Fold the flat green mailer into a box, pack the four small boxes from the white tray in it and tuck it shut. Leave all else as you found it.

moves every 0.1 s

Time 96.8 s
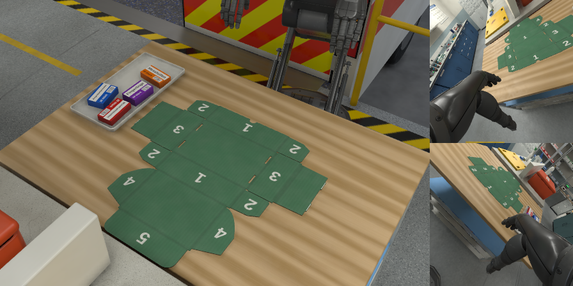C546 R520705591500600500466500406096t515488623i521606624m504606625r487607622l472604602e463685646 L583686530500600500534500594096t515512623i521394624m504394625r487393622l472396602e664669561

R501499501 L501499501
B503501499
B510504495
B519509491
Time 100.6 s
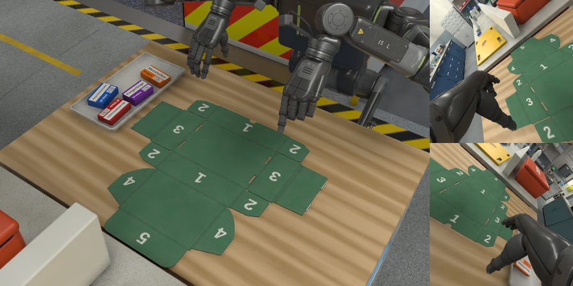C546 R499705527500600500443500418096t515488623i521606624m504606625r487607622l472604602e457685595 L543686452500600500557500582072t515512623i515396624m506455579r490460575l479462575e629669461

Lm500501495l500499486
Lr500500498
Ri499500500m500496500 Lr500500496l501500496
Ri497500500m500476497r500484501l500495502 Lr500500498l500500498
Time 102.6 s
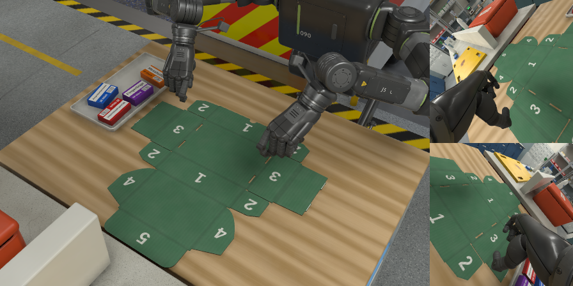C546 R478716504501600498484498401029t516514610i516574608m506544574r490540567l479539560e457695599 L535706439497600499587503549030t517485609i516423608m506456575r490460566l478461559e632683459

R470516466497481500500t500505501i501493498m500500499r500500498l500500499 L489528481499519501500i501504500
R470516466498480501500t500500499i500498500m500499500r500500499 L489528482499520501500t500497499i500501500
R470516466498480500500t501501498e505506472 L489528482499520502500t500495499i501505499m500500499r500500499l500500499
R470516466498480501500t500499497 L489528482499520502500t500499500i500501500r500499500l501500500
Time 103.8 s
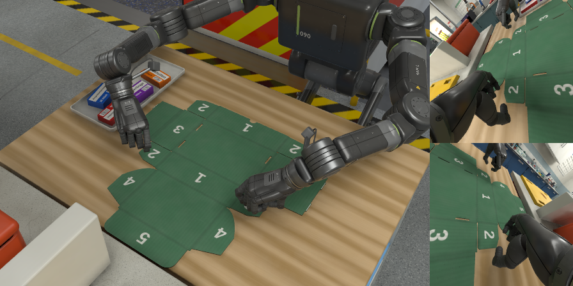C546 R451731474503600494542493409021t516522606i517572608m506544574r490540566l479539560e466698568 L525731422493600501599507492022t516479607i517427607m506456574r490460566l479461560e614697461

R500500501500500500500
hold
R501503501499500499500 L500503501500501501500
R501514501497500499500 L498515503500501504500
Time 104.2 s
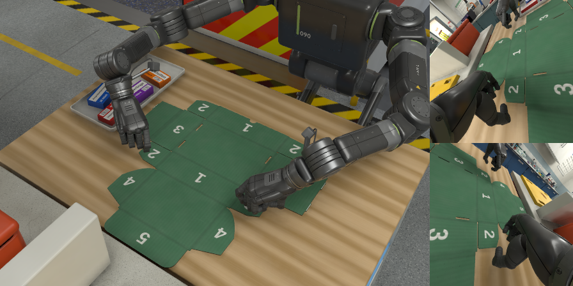C546 R451732474503600494542493409022t517521606i517572608m506544574r490540566l479539560e466699567 L524732422493600501599507491022t516479607i517427607m506456574r490460566l479461560e614697461

R501524502495500498500 L497524504500500505500e505516501
R501522501 L498523503500500504500e504513501
R501513501 L500513501
R501507500 L501508501500500501500
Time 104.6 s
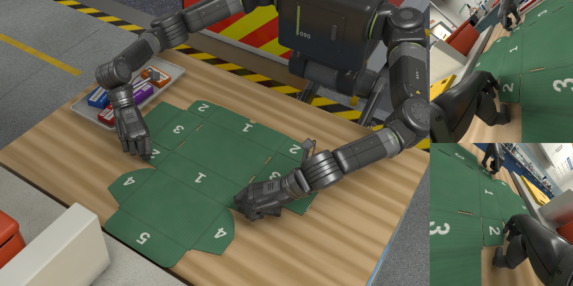C546 R451739474505599489542488410022t517521606i517572608m506543574r490540566l479539560e466704570 L523740423488599501599512491022t516479607i517427607m506456574r490460566l479461560e616702461

R501508501 L501507501
L501506501
hold
hold
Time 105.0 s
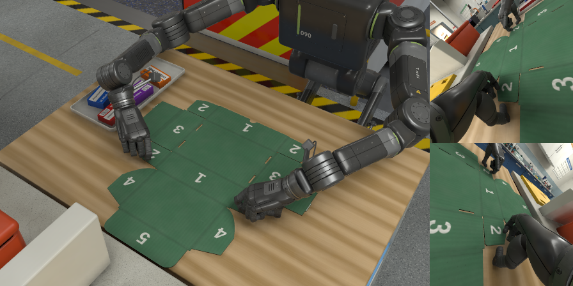C546 R451740474505599489542488410021t516522605i517572608m506543574r490540566l479539560e467705569 L523740423487599500599513491021t516478605i517427607m506456574r490460566l479461560e616702462

R503504498501500500500t501498502 L497504502500500498500t501502501
R506502496503500501500 L495503504500500497500
R508501495503500501500 L493501506500500496500t502502502
R508500495503500501500t501499502 L493500506500500496500
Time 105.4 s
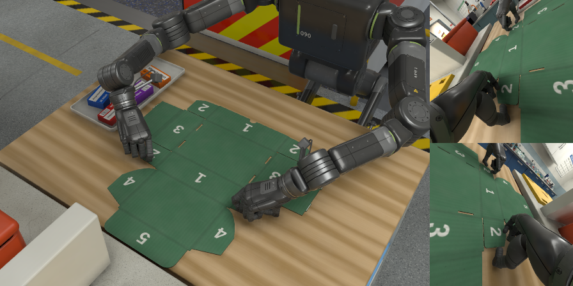C546 R452740473503600492542491409023t516520606i517572608m506544574r490540566l479539560e467704568 L522740424491600500599509491023t516479606i517427607m506456574r490460566l479461560e614701462

R507500497502500501500
R506500498t502500501 L496500505
R506499498t503501500 L497498505
R506496498t504502500 L496495505t503498500
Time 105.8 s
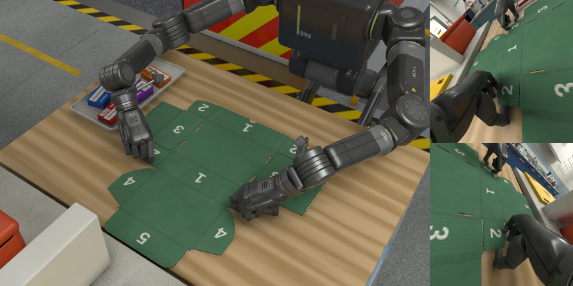C546 R452740472502600494542494409025t515518608i517572608m506544574r490540566l479539560e467703567 L522740424494600500599506491025t515481608i517427607m506456574r490460566l479461560e612700462

R506490498t504503499 L496490506t504497499
R507484497t504504499 L495484507
R510478496t504506498 L493478508
R514476493t505507497e502487493 L489475510t504494497
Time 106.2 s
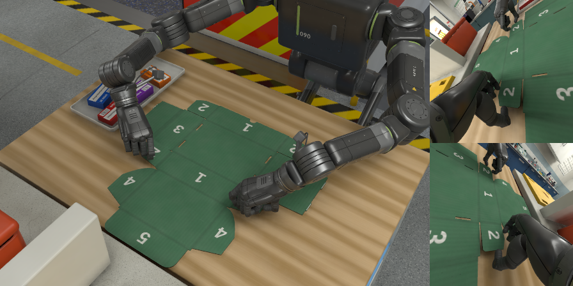C546 R453735472502600494542493409027t514516609i517572608m506543574r490540566l479539560e467701567 L521735424493600500599506491026t515483608i517427607m506456574r490460566l479461560e612698462

R519474489500504499500t505508496 L483474514501496501500
R523473483500509499500t507509496 L477474517501491501500t505492496
R527481479500515499500 L472481518501485500500
R527492478500519500500t506507498 L471492517501481500500t506493498
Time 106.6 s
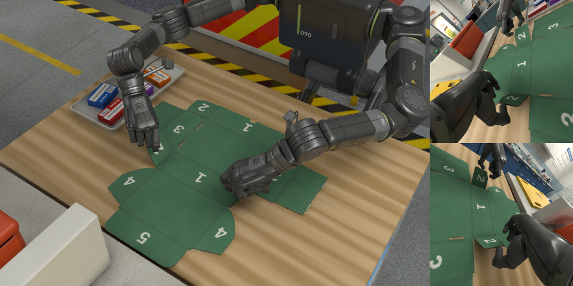C546 R459724467502600493532493406021t517522605i517572608m506543574r490540566l479539560e467696564 L514724429493600500600507501022t517478605i517427607m506456574r490460566l479461560e609693462

R523502479500521499500t505505499 L473502515501479500500
R520508481500522498500t503502501 L476508513501478500500t502498501
R516511484500520494500t500499502 L479511510505480501500t499501502e491499503
R516509486500518490500t498498502 L482509509509481504500t498502502
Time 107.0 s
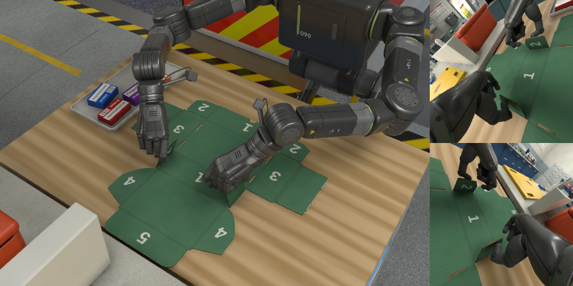C546 R467727460504600494506493400017t522526604i517572608m506544574r490540566l479539560e469697563 L505727434493600501596506528018t521474605i517427607m506456574r490460566l479461560e605692463

R515508490499516487500t497497502 L486508510512483506500t498503502
R514514492499516486500t496497501 L488515510513485506500t498503501
R511523493498516488500t497497501 L489523508511485506500t498503501
R509529493498515490500t497497501e502516501 L491529506509485505500t498502501
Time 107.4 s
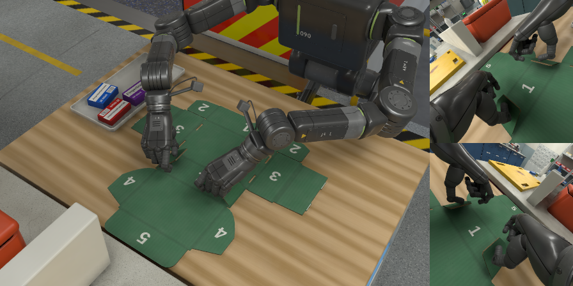C546 R472732456519598490483493402020t518523606i517572608m506544574r490540566l479539560e470701562 L499732437484598515587507549021t518478606i517427607m506456574r490460566l479461560e603696464

R507526495499510494500 L494526504505490503500t498502501
R505517497 L498517502
R507507496t499499500 L504506498
R512507493 L510507494t499501501
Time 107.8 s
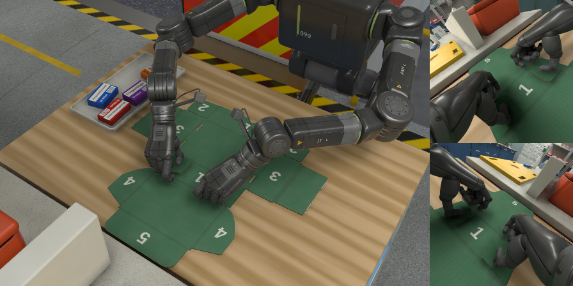C546 R474738454524596487474493404022t515521606i517572608m506543574r490540566l479539560e470704562 L497738438480596517582507557021t516478606i517427607m506456574r490460566l479461560e603700464

R516507489 L514506490500500500500
R517507488t503498502 L516506488
R513507492 L512505491t498503502
R508504496500499501500t505498503 L507501495t497504502
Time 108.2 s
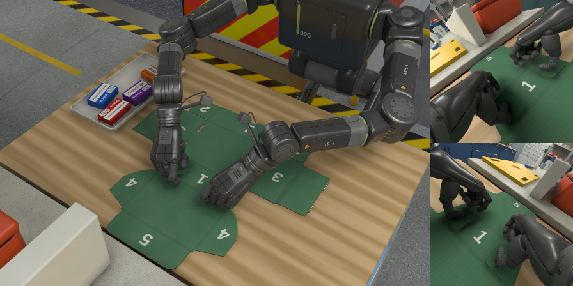C546 R479737451524596487474494404021t513522605i517572608m506544574r490540566l479539560e473703558 L501738435479596518582507557021t518478606i517427607m506456574r490460566l479461560e606700464

R502486501500496504500t505498503 L506483497497504498500e502487497
R499465505501492507500t506498503 L509462496493508496500t497504502
R494448511500488510500 L515445496491513496500
R491446520500484510500t500500499 L522446500490516496500t501499499
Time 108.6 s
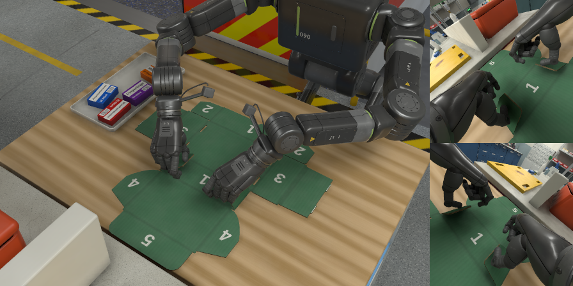C546 R478728452517598490483493402023t519520608i517572608m506543574r490540566l479539560e472698558 L505728433485598513587507550025t515481608i517427607m506456574r490460566l479461560e608693462

R494460531500483510500t498501499 L531459506491517496500
R498473540500484508500e483489527 L538474513492516497500t502498499
R505489550500485507500e479498539 L545489521494515498500
R508496556500486506500 L550497526495514498500
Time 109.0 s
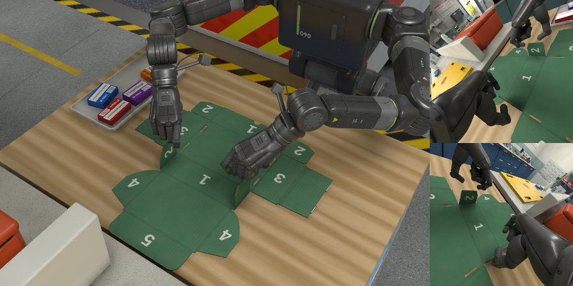C546 R476716466507599492505492400023t517520607i517572608m506543574r490540566l479539560e465693568 L518716437490599504595508529023t517480606i517427607m506456574r490460566l479461560e620689460

R510502561500486506500 L553502529495514498500
R510502561500486505500 L553502531495514498500e553504501
R511508559500487503500 L551509531497513499500e552506504
R513515556501487501500 L549515532499513499500e549508507
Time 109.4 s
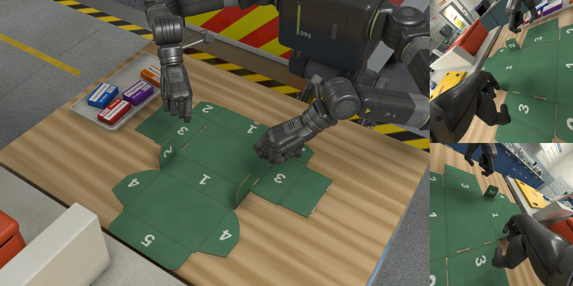C546 R480717489501600492523492403023t517520607i517572608m506544574r490540566l479539560e459696588 L538717448493600498599508511023t517479606i517427607m506456574r490460566l479461560e640691460

R514520555501488500500 L548520532501512499500e548511511
R514521554501488499500 L547521532501512500500e547509514
R515526552501490499500 L544526532501510500500
R516528545501492499500 L537529530501508500500
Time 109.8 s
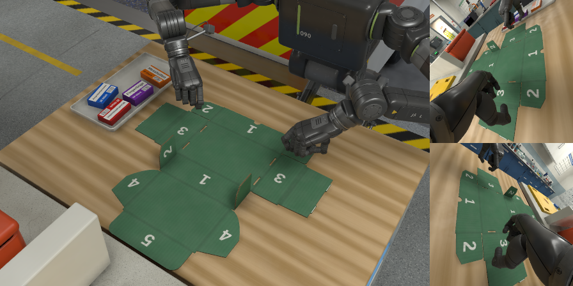C546 R485726509502600493538493408023t517520607i517572608m506544574r490540566l479539560e457699607 L556726460493600499600507496023t517479606i517427607m506456574r490460566l479461560e659694465

R511521528501495499500 L522521520501505499500
R505509512 L509509509
hold
R500500500500500500500
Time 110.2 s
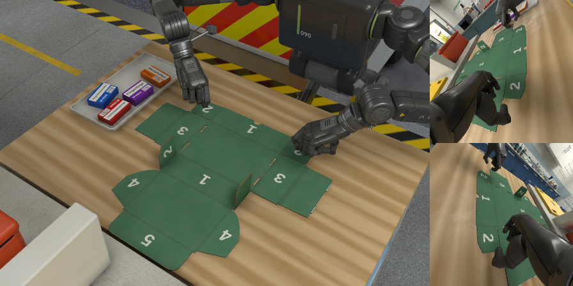C546 R488731517503600494542493409023t517520607i517572608m506544574r490540566l479539560e458700614 L562731465493600500599507491023t517479606i517427607m506456574r490460566l479461560e665696467

hold
L501499501
hold
hold
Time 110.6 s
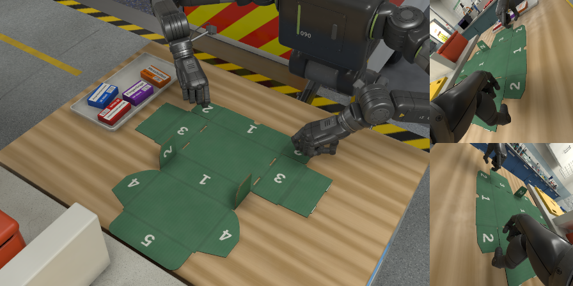C546 R488731516503600494542493409023t517520607i517572608m506544574r490540566l479539560e458700615 L562731465493600501599507491023t517479606i517427607m506456574r490460566l479461560e665696467

R500498501
R501498501 L501499501
hold
hold
hold
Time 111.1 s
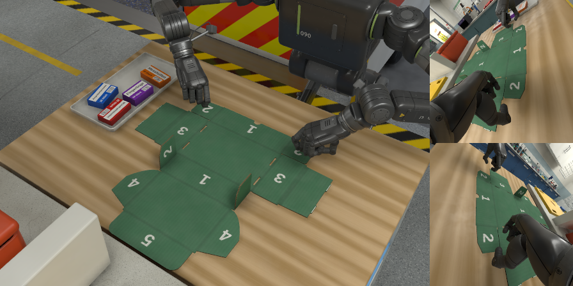C546 R488731517503600494542493409023t517520607i517572608m506544574r490540566l479539560e458700615 L562731465493600501599507491023t517479606i517427607m506456574r490460566l479461560e665696467

R497512504 L494512506
R495524507 L489524510
R496527506 L489526511
R501518501 L493517507
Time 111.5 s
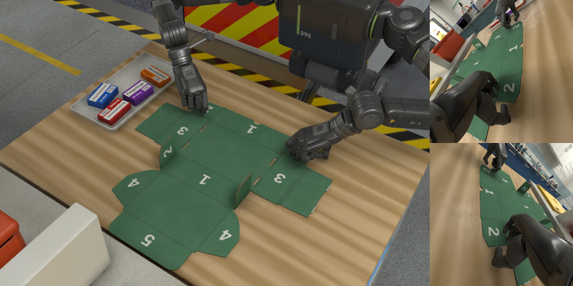C546 R487739518503600494542493409023t517520607i517572608m506544574r490540566l479539560e459702617 L558739468494600501599506491023t517479606i517427607m506456574r490460566l479461560e663699467

R506507497 L495507505
R508502495 L494502505
R507500497 L495500504t500499500
R505499497t501502499 L496499503t500499499i500501500
